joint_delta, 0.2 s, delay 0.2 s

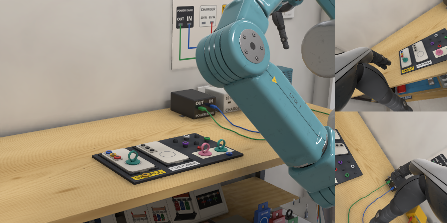R joints 158 56 -82 99 99 -106 45, 487 -292 1148, 0 0 -100, 100 0 0, 96, tips 15 -12 123, 21 106 124, 4 106 125. L joints 164 32 -73 104 112 -110 78, 394 115 1167, 0 0 -100, -100 0 0, 96, tips 15 12 123, 21 -106 124, 4 -106 125. Torso joints 110. Base. Camera -56 1148 1373, 50 -82 -28, -85 -52 2

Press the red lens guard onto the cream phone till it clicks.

R502501501502502498502500 L502501502502503499502500 B546480505
